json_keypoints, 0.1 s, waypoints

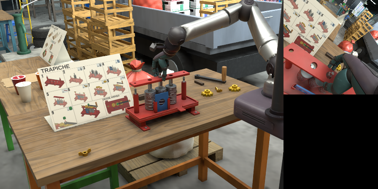R 519 262 199, 0 1 -100, 100 -1 0, 42, tips 15 18 124, 24 74 125, 6 74 125, -10 42 57, -22 42 51. Base. Camera -736 1049 707, 81 -44 -37, -49 -87 -5
{"arm": {"points": [518.7, 261.7, 318.6, 488.2, 262.7, 198.6, 549.9, 262.3, 198.7], "thumb": [15.2, 17.6, 124.3], "index": [24.1, 74.2, 125.2], "middle": [6.1, 74.4, 125.0], "ring": [-10.4, 42.2, 56.6], "little": [-21.8, 41.5, 51.5]}, "base": [0.0, 0.0, 0.000]}

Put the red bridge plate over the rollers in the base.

{"arm": {"points": [519.6, 261.3, 311.5, 496.1, 262.2, 191.5, 543.8, 261.9, 191.6], "thumb": [19.0, 57.4, 110.9], "index": [21.3, 54.1, 120.0], "middle": [5.4, 54.1, 117.7], "ring": [-9.7, 41.7, 56.7], "little": [-21.2, 41.1, 51.8]}, "base": [0.2, 0.3, -0.001]}
